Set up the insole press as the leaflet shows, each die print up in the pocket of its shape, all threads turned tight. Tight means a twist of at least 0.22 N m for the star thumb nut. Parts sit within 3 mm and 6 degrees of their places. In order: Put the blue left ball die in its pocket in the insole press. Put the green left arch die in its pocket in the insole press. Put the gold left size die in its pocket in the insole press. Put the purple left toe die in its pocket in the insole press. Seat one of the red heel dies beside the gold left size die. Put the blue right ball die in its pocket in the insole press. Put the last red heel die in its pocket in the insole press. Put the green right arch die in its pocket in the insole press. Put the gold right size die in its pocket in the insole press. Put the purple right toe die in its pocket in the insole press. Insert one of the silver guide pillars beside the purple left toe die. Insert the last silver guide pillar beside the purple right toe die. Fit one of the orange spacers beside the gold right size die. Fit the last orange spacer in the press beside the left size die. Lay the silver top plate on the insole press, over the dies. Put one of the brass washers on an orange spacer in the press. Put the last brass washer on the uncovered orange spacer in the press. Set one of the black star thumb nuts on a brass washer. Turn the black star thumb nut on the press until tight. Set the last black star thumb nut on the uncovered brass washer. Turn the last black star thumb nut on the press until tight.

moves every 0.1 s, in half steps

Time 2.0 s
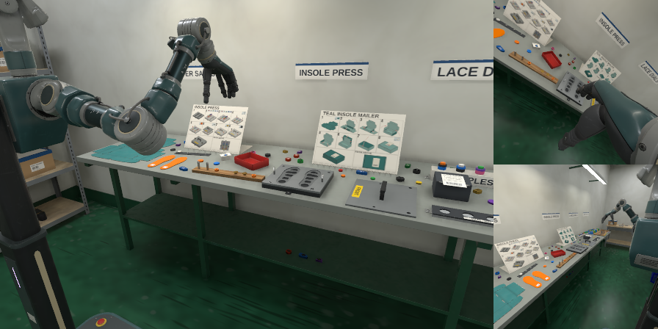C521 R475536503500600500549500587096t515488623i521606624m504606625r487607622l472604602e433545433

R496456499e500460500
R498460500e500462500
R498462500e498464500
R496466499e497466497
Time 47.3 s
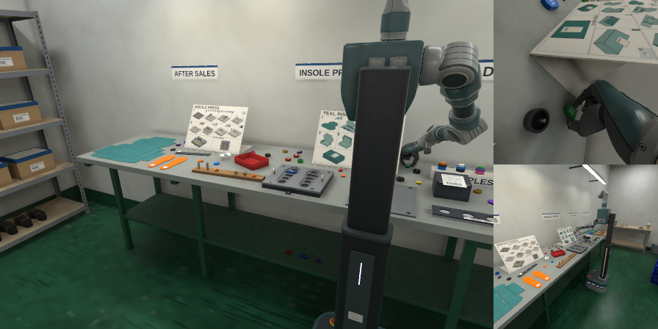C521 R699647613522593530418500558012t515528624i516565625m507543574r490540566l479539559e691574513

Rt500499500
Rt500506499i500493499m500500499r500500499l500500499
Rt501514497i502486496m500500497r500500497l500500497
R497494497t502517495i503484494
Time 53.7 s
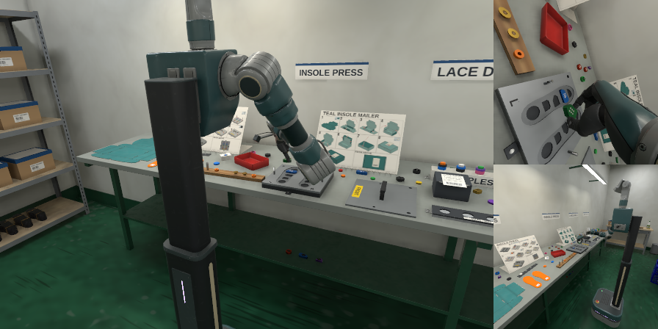C521 R542619575536593501497500600010t515529624i515563625m507545562r490543556l478542550e551589474

R514552565500562498500
R520556560500560498500
R511558541502548498500
R501554523502536498500
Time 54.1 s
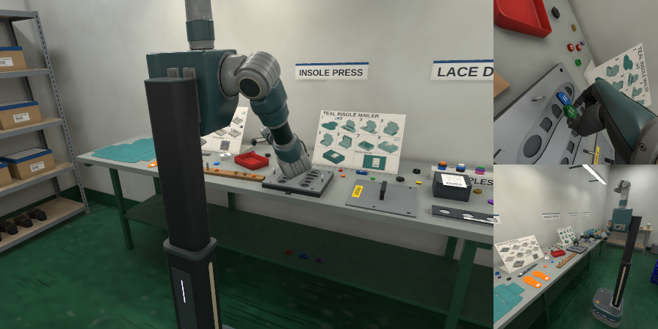C521 R545632587533593485540501592010t515529624i515563625m507545562r490543556l478542550e536591489

R496546507500522498500
R496534501
R498520500
hold
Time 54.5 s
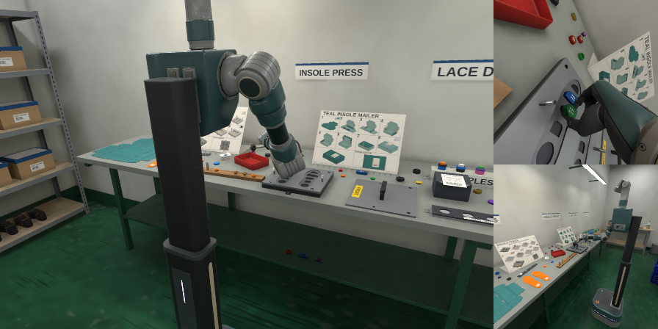C521 R545639587533593482546501589010t515529624i515563625m507545562r490543556l478542550e532591491

hold
hold
R498500500502502500500
R498504498500504500500
R498508498500506500500
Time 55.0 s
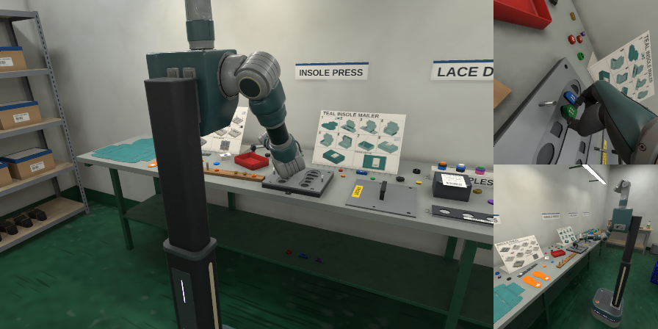C521 R545639587532593482547500588010t515529624i515563625m507545562r490543556l478542550e531591492

R498510498
R498508500
R498506500
R498504500
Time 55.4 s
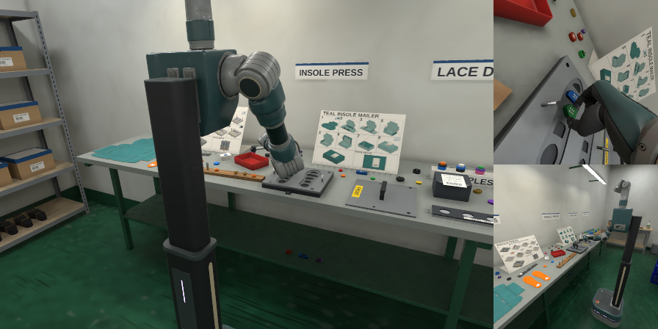C521 R545641587532593482549500587010t515529624i515563625m507545562r490543556l478542550e531591492

hold
hold
hold
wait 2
R498500498500498498500
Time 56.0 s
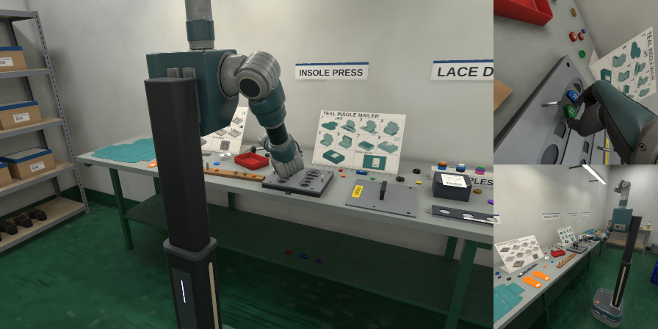C521 R545641587532593482549500587010t515529624i515563625m507545562r490543556l478542550e531591492

R499500496
hold
hold
hold
Rt500508498i501491497
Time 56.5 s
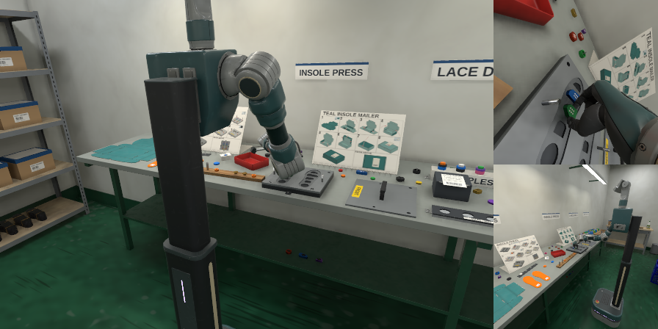C521 R545642587533593482548500588010t515530624i515563625m507545562r490543556l478542550e531592491

Rt501500500i500499500
Rt500499500i500501500
Rt500499500i500501500
Rt500498500i500502500
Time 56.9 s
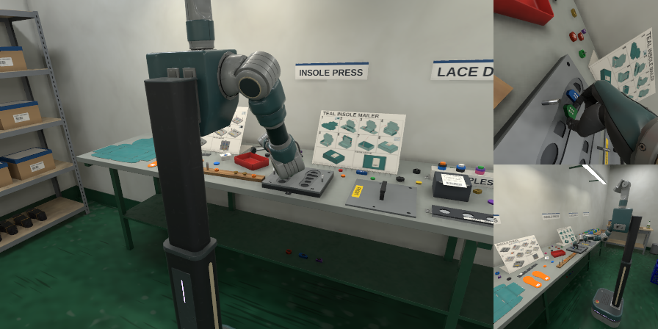C521 R545642587533593482548500588013t515528624i515565626m507545562r490543556l478542550e531592491

Rt500498500
hold
Ri500502500m500499504r500498504l500499503
R498488498t500496500i500506500m500498507r500499503
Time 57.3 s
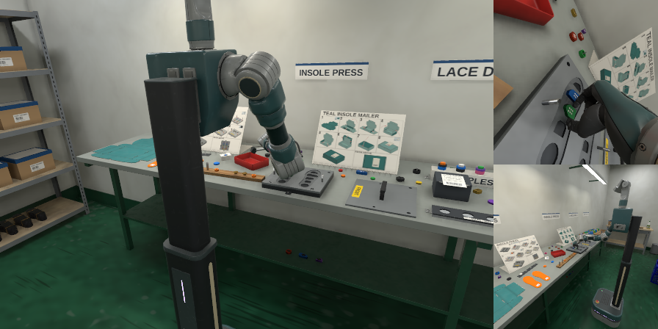C521 R545641587533593482548500588015t515526624i515568626m507544565r490542558l478541552e531592491

R503468497t500493501i500507500m499499508r500498507l501498506
R523452487503506505500m499500506r500499505l500499503e526494491
R556446469505514513500t500497500m500500505r500500504e549494472
R588452452510518519500m500500502r500500502l500500502e566494453
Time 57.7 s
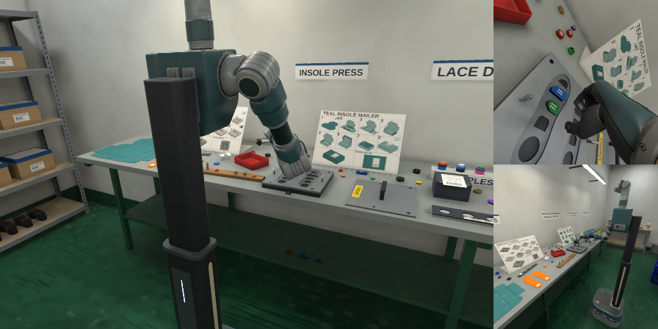C521 R553632582526595483553500585024t515520625i515574626m506543573r490541564l478540556e536591488

R605464441512520519500m500500502r500500502e566494441
R612468439512520519500
R609464440513520517500r500499501l501500502
R600460444513520515500
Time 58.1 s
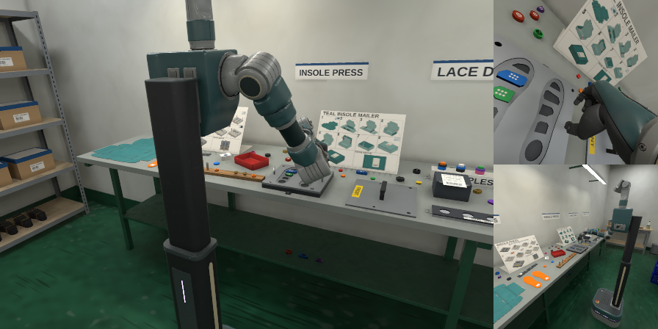C521 R573626571513599489564500577024t515520624i515574626m506543574r490541565l478540558e549589475

R589460450512518513500
R577462457510514510500
R565466463510512510500l500499500
R550472470510512510500
